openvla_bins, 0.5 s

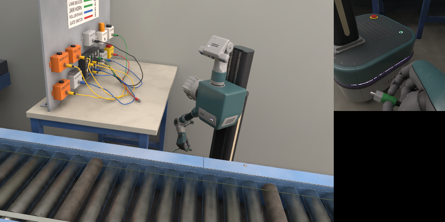R 159 290 2166, 45 87 19, -37 38 -85, 3, tips 18 33 107, 18 58 108, 7 45 63, -10 43 56, -22 42 51. Base. Camera 1486, 9 -90 -43

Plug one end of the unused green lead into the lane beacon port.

127 138 132 128 128 128 0 128 128 128 128 128 128 128 128 128 128 128 128 128 128 128 128 128 128
